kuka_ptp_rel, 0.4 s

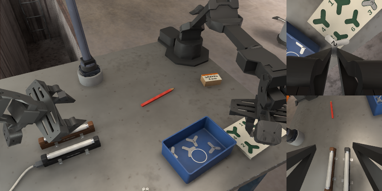R joints 32 4 109 50 66 106, 313 -142 168, -24 68 -70, 96 4 -29, 66. L joints 24 46 42 -6 92 -25, 574 264 94, 2 10 -99, 76 65 8, 9. Camera 740 -198 598, -62 38 -69, 52 85 0

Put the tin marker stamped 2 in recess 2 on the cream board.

L: PTP_REL {A1 -1.92, A2 7.21, A3 -3.54, A4 -0.23, A5 -1.19, A6 -3.87}
L: GRIP(4.7)
